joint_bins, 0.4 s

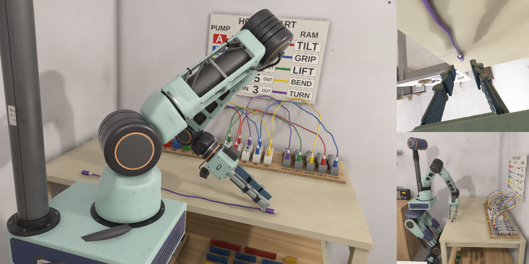R joints -129 -52 -129 136 -101 91 -14, 346 -255 844, -1 -82 -57, 100 -1 -1, 37. Torso joints 296. Camera -521 -281 1295, 92 24 -31, 28 -96 7

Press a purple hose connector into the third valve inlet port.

127 119 120 125 119 128 131 45 128
